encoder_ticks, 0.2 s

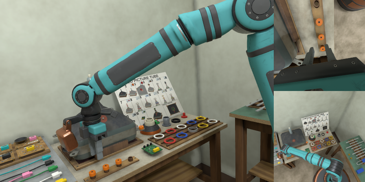R joints -51 12 104 0 63 -52, 488 531 77, 0 1 -100, -97 -23 0, 36. Camera -206 680 433, 88 -43 -20, -45 -89 -10
1467,2183,3237,2053,2767,1454,36

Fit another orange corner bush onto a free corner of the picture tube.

1438,2203,3230,2047,2756,1480,36
